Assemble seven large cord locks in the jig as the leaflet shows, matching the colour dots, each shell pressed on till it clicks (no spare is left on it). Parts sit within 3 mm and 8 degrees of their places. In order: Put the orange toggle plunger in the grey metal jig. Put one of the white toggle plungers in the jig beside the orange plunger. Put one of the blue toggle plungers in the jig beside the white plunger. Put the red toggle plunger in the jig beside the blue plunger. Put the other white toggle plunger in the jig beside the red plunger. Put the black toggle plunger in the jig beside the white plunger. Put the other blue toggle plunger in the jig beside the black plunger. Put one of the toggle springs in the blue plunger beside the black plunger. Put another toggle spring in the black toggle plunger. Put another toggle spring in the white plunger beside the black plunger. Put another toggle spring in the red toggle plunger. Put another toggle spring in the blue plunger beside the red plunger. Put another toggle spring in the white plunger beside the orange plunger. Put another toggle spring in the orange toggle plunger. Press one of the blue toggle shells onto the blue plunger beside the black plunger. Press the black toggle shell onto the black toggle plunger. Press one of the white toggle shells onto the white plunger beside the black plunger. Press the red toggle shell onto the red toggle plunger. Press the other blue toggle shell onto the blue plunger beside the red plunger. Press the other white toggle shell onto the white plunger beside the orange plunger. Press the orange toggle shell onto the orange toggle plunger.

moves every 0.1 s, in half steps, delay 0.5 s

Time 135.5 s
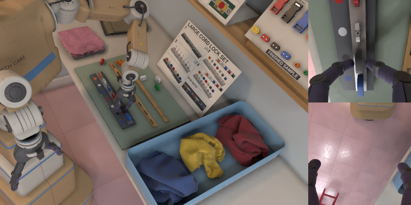C549 R449700352500600500562500579126t500426646i500574647e399624334 L503774475496600497585505553019t500518646i500483646e504673522

L560496594
L560498594501504497500
L559498593
L558496594502502496500
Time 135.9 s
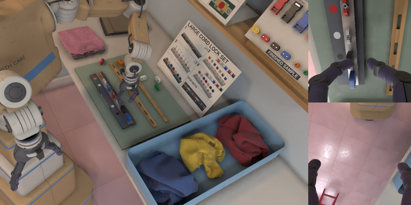C549 R449700352500600500562500579126t500426646i500574647e399624334 L509767484497600498585504553022t500519646i500481646e500668531

L559496595504502495500
L557498592
L559500593502502496500
L554506584
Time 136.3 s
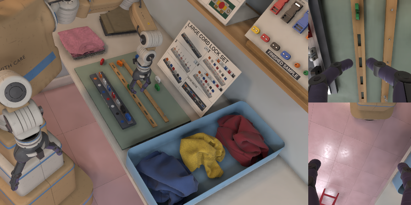C549 R449700352500600500562500579126t500426646i500574647e399624334 L522767503497600498586504551022t500519646i500481646e495665538

L543516567
L530522547503502498500
L513522525
L503516508
